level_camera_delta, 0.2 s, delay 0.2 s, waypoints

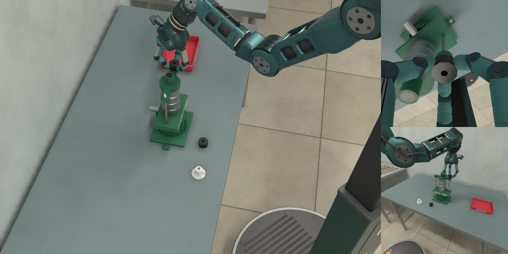R -52 1108 1102, 1 100 0, 98 -1 21, 26, tips 0 -21 152, 18 10 152, -19 11 152. Base. Camera 1363, 0 79 61, 100 0 0

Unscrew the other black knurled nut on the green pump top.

R500500500500397501485t500515493i480489489m520489489 B500500500
